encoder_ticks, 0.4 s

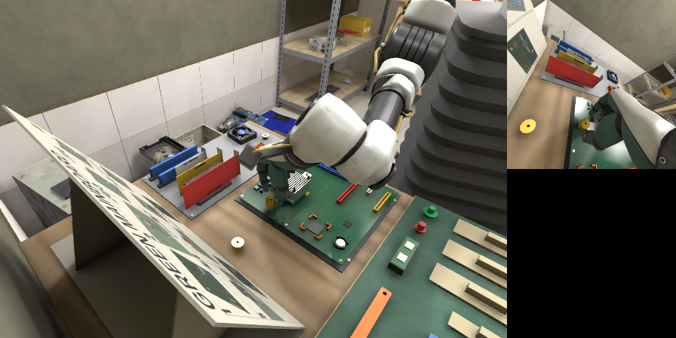R joints 32 11 55 -21 -108 121, 443 -424 45, 0 1 -100, -67 -75 -1, 17, tips 15 25 124, 15 69 125, 7 44 74, -10 40 65, -22 40 58. Torso joints 440. Base. Camera 848 -298 441, -72 -29 -62, -38 92 1
2407,2173,2670,1807,825,3429,17,15,25,124,15,69,125,7,44,74,-10,40,65,-22,40,58,440,0,0,2048

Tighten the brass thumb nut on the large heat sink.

2188,2198,2979,1785,1070,2927,17,15,24,124,15,69,125,6,44,73,-10,40,66,-21,39,59,440,0,0,2048
